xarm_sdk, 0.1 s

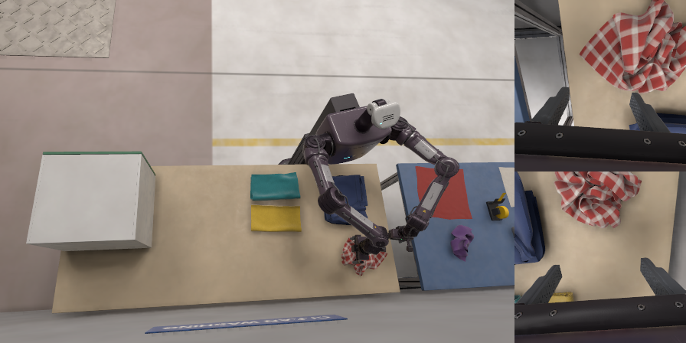R 586 -102 1061, 0 0 -100, 96 -28 0, 109. L 596 161 995, 14 -5 -99, -37 -93 -1, 83. Base. Camera 544 -795 2686, -29 19 -94, 28 95 10
right.set_servo_cartesian([586.0, -101.7, 1061.0, 180.0, 0.1, 73.9])
right.set_gripper_position(841)
left.set_servo_cartesian([596.4, 160.8, 995.3, -179.4, -8.6, -21.9])
left.set_gripper_position(644)
base.move(0.0, 0.0, 0.0)

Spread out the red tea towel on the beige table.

right.set_servo_cartesian([585.6, -102.1, 1061.6, 179.9, 0.1, 73.9])
left.set_servo_cartesian([616.9, 168.6, 961.2, -179.5, -13.1, -19.9])
left.set_gripper_position(470)
base.move(0.0, 0.1, 0.0)
